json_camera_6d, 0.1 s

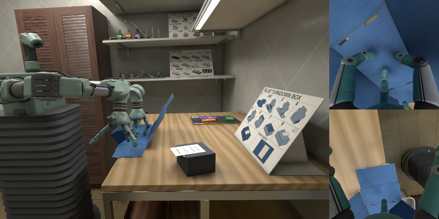R -199 158 833, -2 100 -5, -75 2 67, 142, tips 0 -109 127, 96 55 129, -93 54 130. L -149 138 1114, 4 98 20, 100 -3 -6, 46, tips 0 30 147, 27 -16 146, -27 -14 146. Base. Camera 1218, -4 -98 -20
{"right": {"position": [-0.199, 0.158, 0.833], "rotation": [-0.665, -0.050, -0.745, -0.746, 0.017, 0.665], "gripper": 0.142, "thumb": [0.000, -0.109, 0.127], "index": [0.096, 0.055, 0.129], "middle": [-0.093, 0.054, 0.130]}, "left": {"position": [-0.149, 0.138, 1.114], "rotation": [0.056, -0.198, 0.979, 0.998, -0.028, -0.062], "gripper": 0.046, "thumb": [0.000, 0.030, 0.147], "index": [0.027, -0.016, 0.146], "middle": [-0.027, -0.014, 0.146]}, "base": [0.000, 0.000, 0.000]}

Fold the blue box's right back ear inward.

{"right": {"position": [-0.145, 0.169, 0.791], "rotation": [-0.666, -0.053, -0.744, -0.746, 0.020, 0.666], "gripper": 0.142, "thumb": [0.000, -0.109, 0.128], "index": [0.096, 0.055, 0.129], "middle": [-0.095, 0.055, 0.127]}, "left": {"position": [-0.149, 0.149, 1.118], "rotation": [0.051, -0.203, 0.978, 0.998, -0.031, -0.058], "gripper": 0.054, "thumb": [0.000, 0.031, 0.147], "index": [0.033, -0.022, 0.149], "middle": [-0.033, -0.011, 0.148]}, "base": [0.000, 0.000, 0.000]}
